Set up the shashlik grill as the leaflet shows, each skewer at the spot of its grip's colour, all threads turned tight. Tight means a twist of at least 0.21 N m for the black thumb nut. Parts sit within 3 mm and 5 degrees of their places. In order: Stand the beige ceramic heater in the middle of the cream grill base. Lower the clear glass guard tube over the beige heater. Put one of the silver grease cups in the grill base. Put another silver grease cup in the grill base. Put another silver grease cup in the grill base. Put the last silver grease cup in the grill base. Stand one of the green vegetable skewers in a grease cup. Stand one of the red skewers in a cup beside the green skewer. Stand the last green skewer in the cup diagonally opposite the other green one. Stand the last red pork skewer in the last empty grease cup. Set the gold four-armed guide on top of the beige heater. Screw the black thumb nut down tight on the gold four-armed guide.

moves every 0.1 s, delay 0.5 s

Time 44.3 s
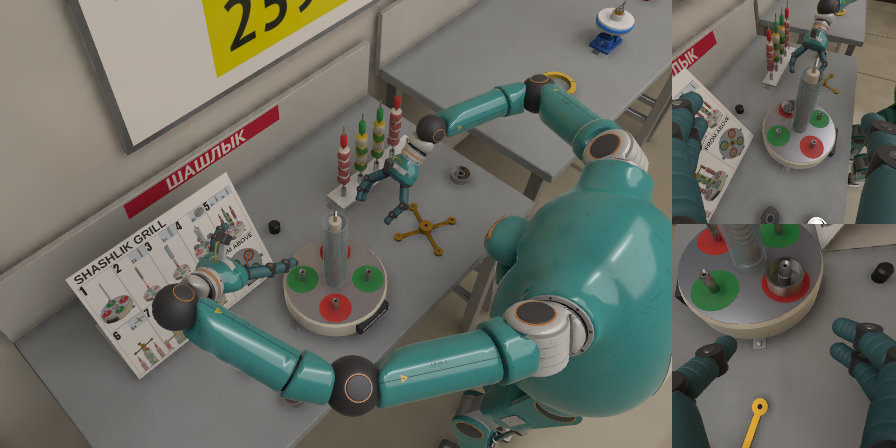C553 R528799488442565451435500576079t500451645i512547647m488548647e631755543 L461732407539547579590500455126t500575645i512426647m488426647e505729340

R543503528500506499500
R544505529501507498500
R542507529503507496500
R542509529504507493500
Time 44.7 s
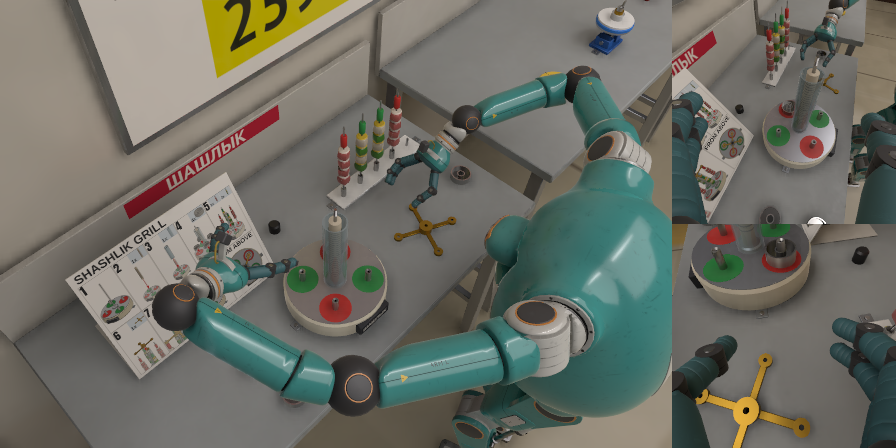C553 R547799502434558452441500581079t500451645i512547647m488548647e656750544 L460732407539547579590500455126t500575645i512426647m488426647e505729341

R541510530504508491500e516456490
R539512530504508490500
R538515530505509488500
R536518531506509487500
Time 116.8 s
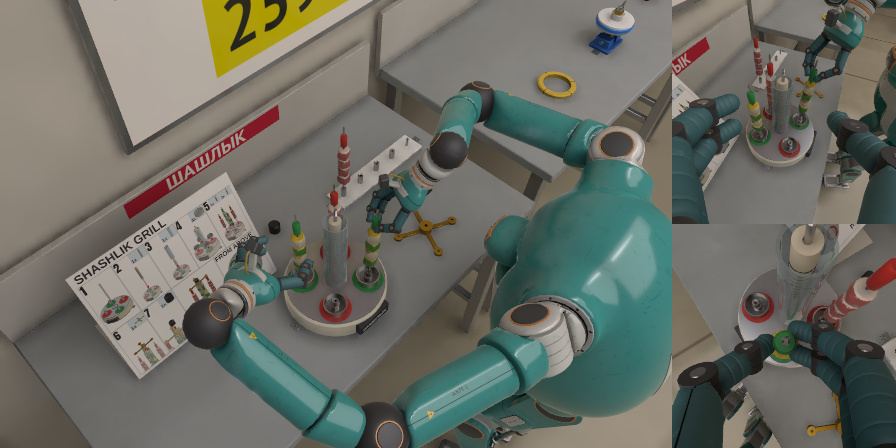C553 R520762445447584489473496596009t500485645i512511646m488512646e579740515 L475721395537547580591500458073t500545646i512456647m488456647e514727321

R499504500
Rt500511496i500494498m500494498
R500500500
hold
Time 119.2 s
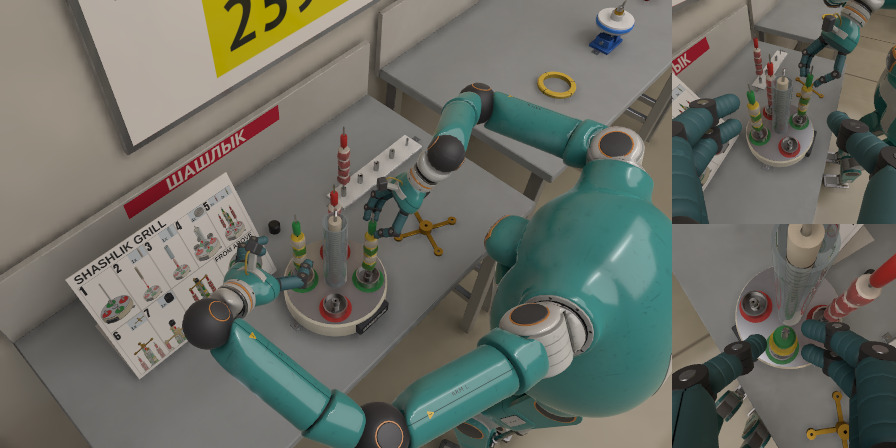C553 R521761446447584489474496596035t500473645i512525646m488525646e580739516 L475721395537546580591500458073t500545646i512456647m488456647e514727321

R503496551499505500500e531507526
R499502551500505500500
R496505551500505500500
R494508550499505501500
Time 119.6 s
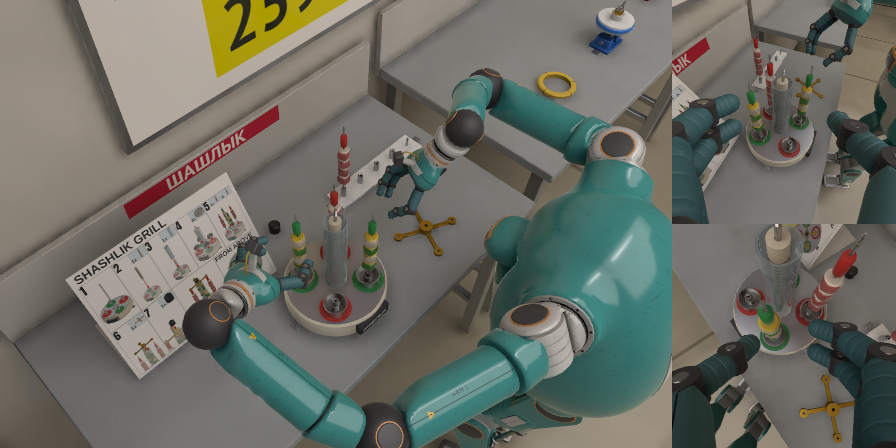C553 R528752457446584491479497598039t500471645i512528647m488528646e586734524 L475721395537546580591500458073t500545646i512456647m488456647e514727321

R492510550499505501500
R490511549499504502500
R488513548500504502500
R486516547500504502500
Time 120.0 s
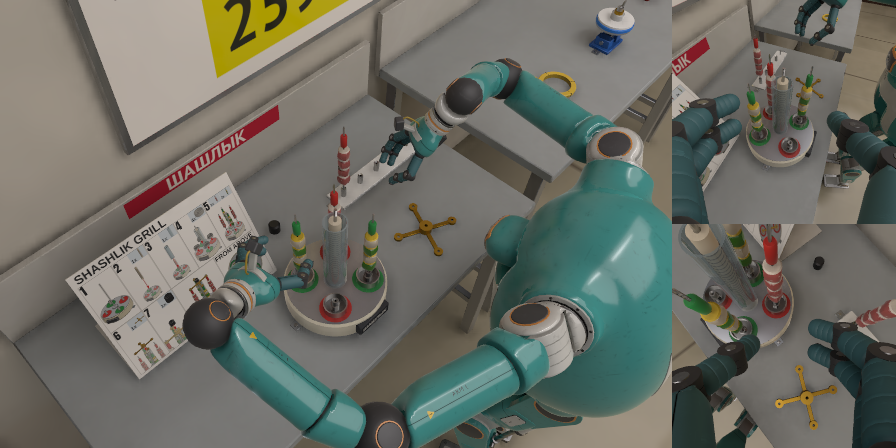C553 R528752481446584494487498599039t500471645i512528647m488528646e600737534 L475721395537546580591500458073t500545646i512456647m488456647e514727321

R483517545499504502500
R481518542499504502500
R481517536500503503500
R483514526500503502500
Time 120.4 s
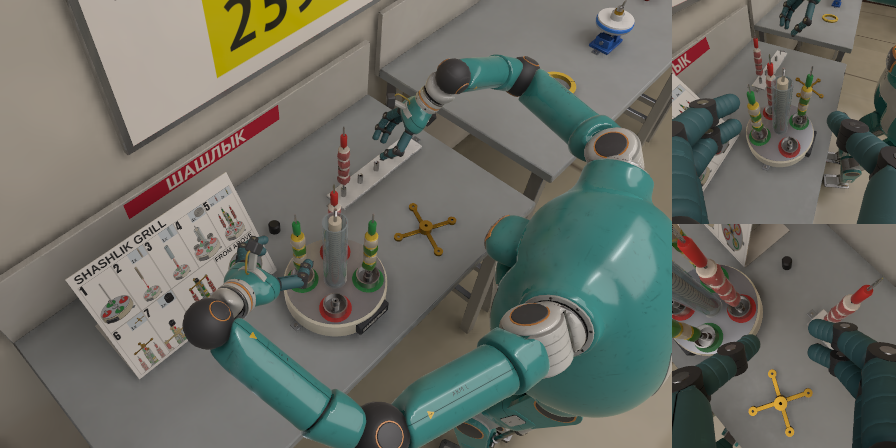C553 R524756500444583496492499600039t500471645i512528647m488528646e612742540 L475721395537547580591500458073t500545646i512456647m488456647e514727321

R487510517500502501500
R493504508500501501500
hold
hold
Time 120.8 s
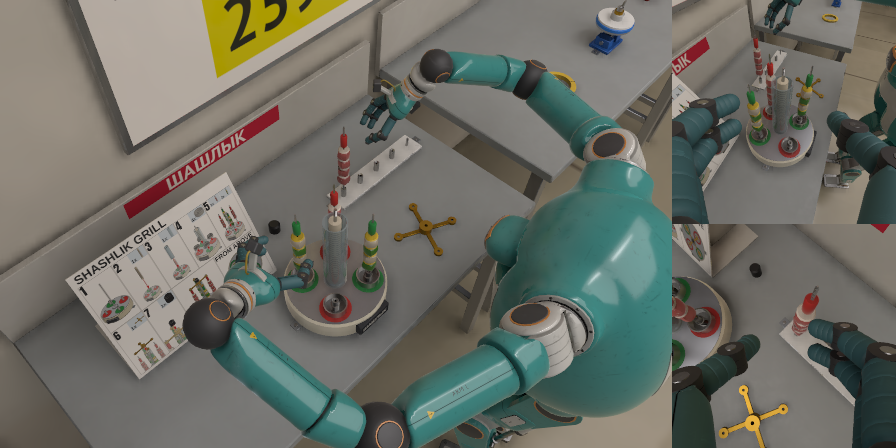C553 R516764518441581498497500600039t500471645i512528647m488528646e616746541 L475721395537547580591500458073t500545646i512456647m488456647e514727321

hold
R494508499t500504500i500495500m500495500
R488516499
R485521499t500504500
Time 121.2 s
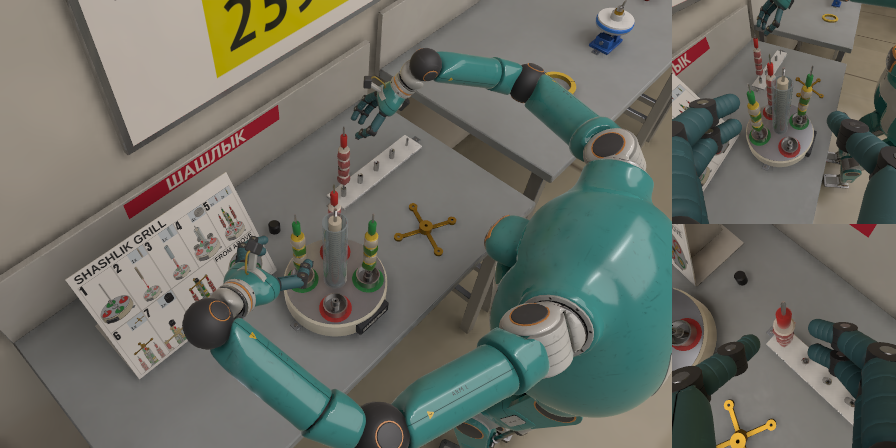C553 R513767523440580499499500600040t500471645i512528647m488528646e615747541 L475721395537547580591500458073t500545646i512456647m488456647e514727321

R484520500t500503500
R486518499t500501500
R489514500t500503499i500497499m500497499
R495507500t500500501i500499500m500500501
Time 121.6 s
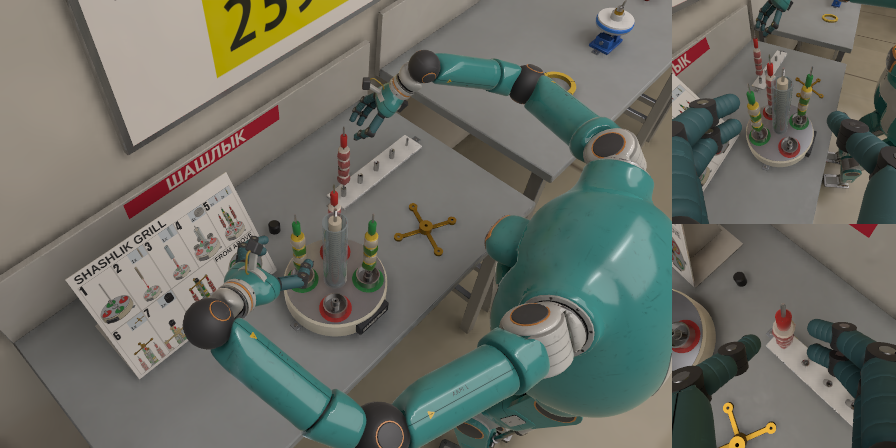C553 R510770523440580499499500600034t500474645i512525647m488525646e613749540 L475721395537547580591500458073t500545646i512456647m488456647e514727321

Ri500501500m500500501
R500500500t500499501i500501501
Ri500501500
Rt500505500i500496500m500495500
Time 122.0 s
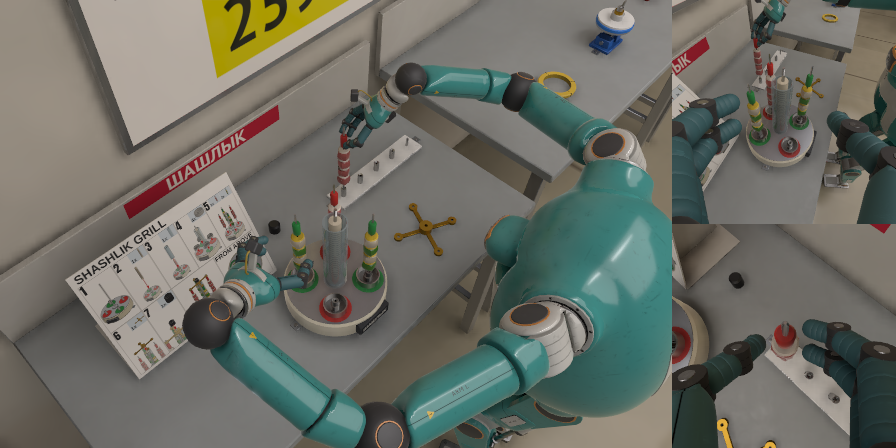C553 R504777523440580499499500600029t500476645i512523646m488523646e609752537 L475721395537547580591500458073t500545646i512456647m488456647e514727321

Rt500506500i500495500m500494500
Rt500506500i500495500m500494500
Rt500506500i500495500m500493500
Rt500506500i500495500m500493500
Rt500506500i500495500m500493499
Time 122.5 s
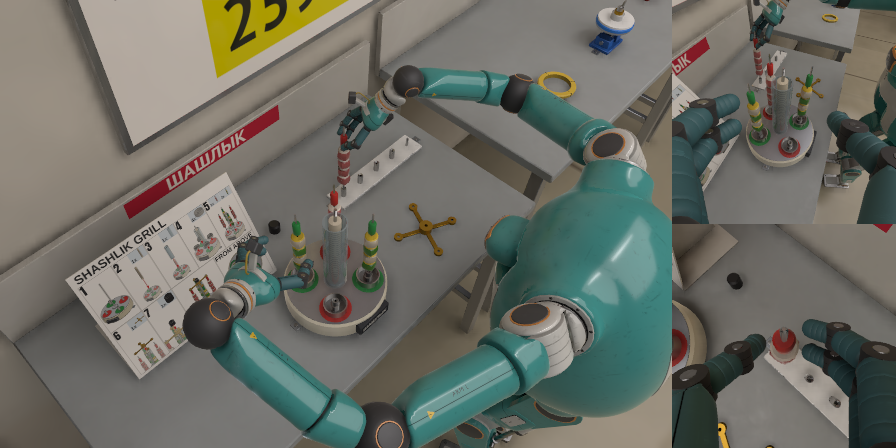C553 R504778523440580499499500600028t500477646i512522647m488522647e609752537 L475721395537547580591500458073t500545646i512456647m488456647e514727321

Rt500501500i500495500m500498499
Rt500504498i500498499m500496498
Rt500508497i500496498m500494498
Rt500512495i500494497m500491497
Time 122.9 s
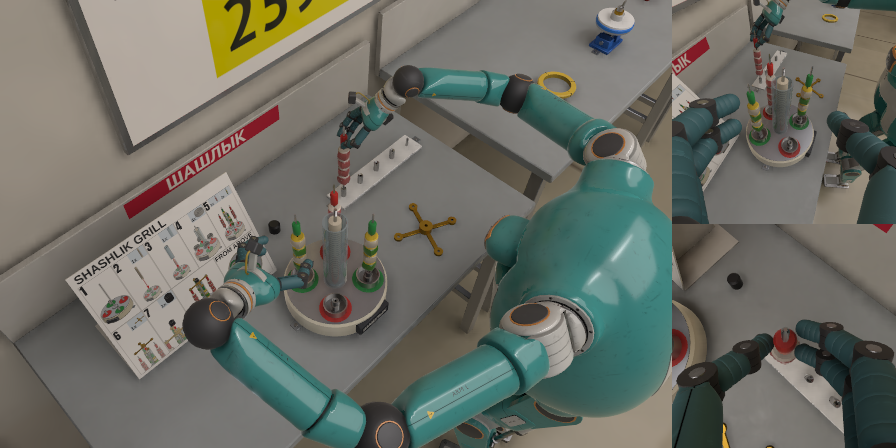C553 R504778523440580499499500600014t500484646i512516647m488515648e609752537 L475721395537547580591500458073t500545646i512456647m488456647e514727321

Rt500509496m500493498
hold
hold
R500488500
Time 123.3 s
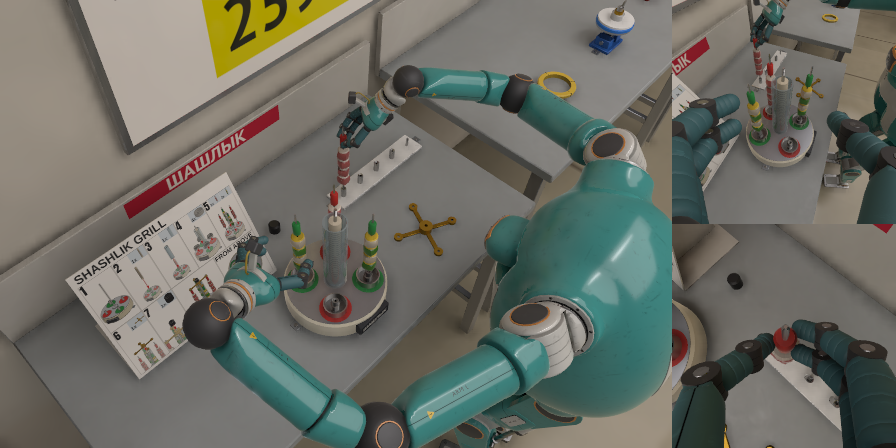C553 R504778523440580499499500600010t500486646i512515647m488513647e609752537 L475721395537547580591500458073t500545646i512456647m488456647e514727321

R501475499
R503467496501499501500e496487501
R507469491501497500500t500509496m500492497
R516475478500495500500t500510496i500493497
R525481466500493500500t500511496i500492497m500491497
R531488458501492499500m500492497
R531491456501492499500
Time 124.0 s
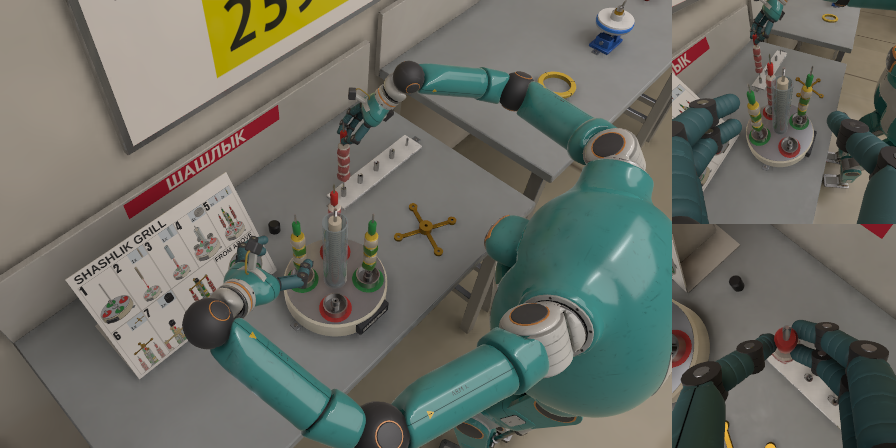C553 R504771522440580500499500600010t500486646i512514646m488513647e608748537 L475721395537547580591500458073t500545646i512456647m488456647e514727321

R529493453500492499500
R528494453500492499500
R527493452500493499500
R526493451501495499500
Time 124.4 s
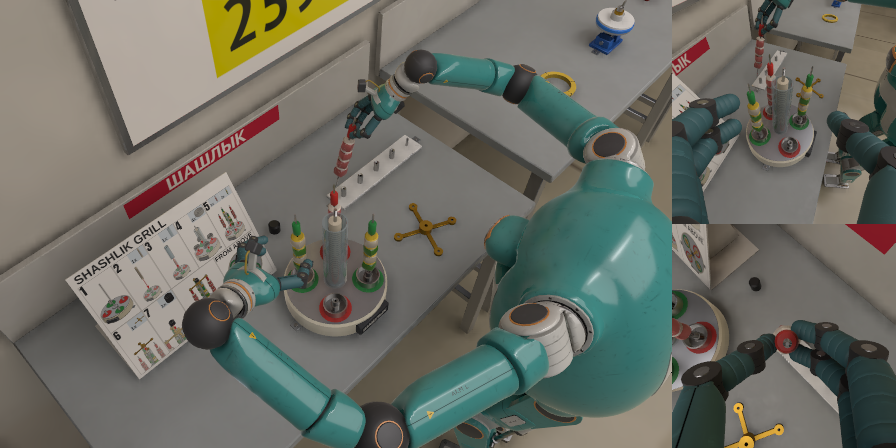C553 R512761511440580495491499600008t500487645i512514646m488511647e611745539 L475721395537547580591500458073t500545646i512456647m488456647e514727321

R523493450501496499500e478497489
R521494449500497499500e472496486
R518493448
R515493447
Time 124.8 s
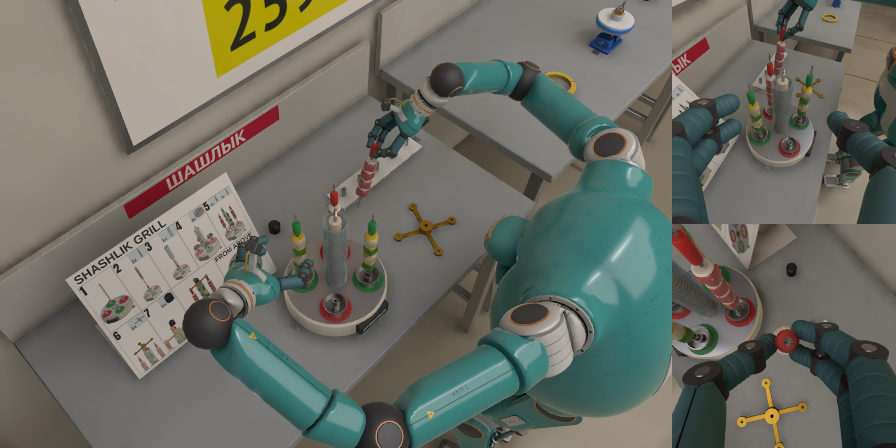C553 R525759491442581489480498598008t500487645i512514646m488512647e610744539 L475721395537547580591500458073t500545646i512456647m488456647e514727321

R510491445501500500500
R504491445501501499500e459469465
R495490446500503499500e461465460
R485490449500505499500e466464456
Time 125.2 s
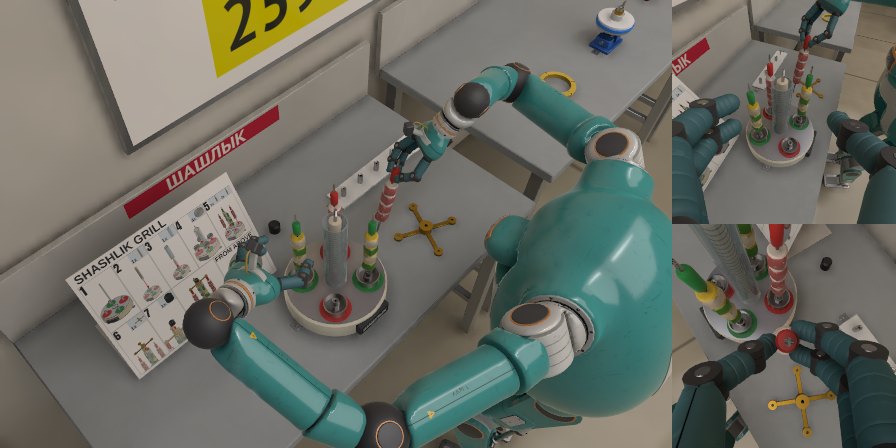C553 R535756469443581487475497597008t500487645i512514646m488511647e599741533 L475721395537547580591500458073t500545646i512456647m488456647e514727321

R473491455500506500500e472468457
R462491462500506500500e477475458
R454496473500507500500
R449499482500507500500
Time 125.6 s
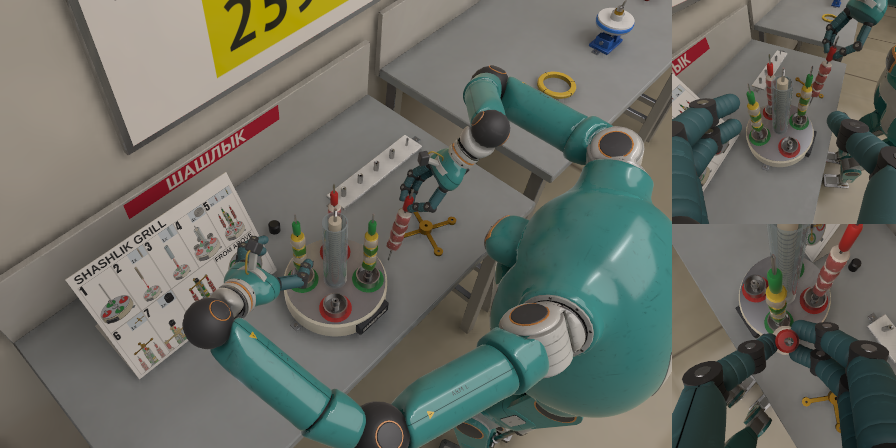C553 R538752446444582489476496597008t500487645i512514646m488512647e581729518 L475721395537547580591500458073t500545646i512456647m488456647e514727321

R448503490500508500500
R451507496500508500500
R461509500500506501500
R474508502500504501500
